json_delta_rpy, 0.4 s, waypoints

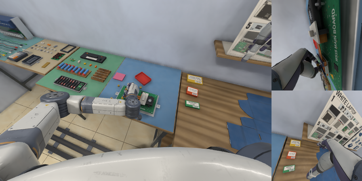R 410 -449 367, 0 0 -100, 62 -79 0, 96, tips 15 -12 123, 21 106 124, 4 106 125, -13 107 122, -28 104 102. L 511 20 55, 64 58 -50, -67 75 0, 0, tips 15 -38 123, 16 -61 124, 7 -45 62, -10 -43 56, -22 -41 51. Base. Head -5 54. Camera 122 -6 575, 59 -5 -81, -9 -100 0

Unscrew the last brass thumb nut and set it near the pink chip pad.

{"right": {"position": {"x": 0.7, "y": -0.4, "z": -0.8}, "rotation": {"roll": 0.1, "pitch": 0.0, "yaw": 0.0}}, "left": {"position": {"x": 0.6, "y": -2.0, "z": 0.2}, "rotation": {"roll": 0.0, "pitch": -0.5, "yaw": 2.2}, "thumb": {"thumb_x": 7.9, "thumb_y": -45.6, "thumb_z": -31.2}, "index": {"index_x": 12.1, "index_y": 49.6, "index_z": -36.1}, "middle": {"middle_x": 0.0, "middle_y": 0.4, "middle_z": 0.0}, "ring": {"ring_x": 0.0, "ring_y": -0.9, "ring_z": -0.5}, "little": {"little_x": 0.4, "little_y": 0.0, "little_z": -0.1}}}
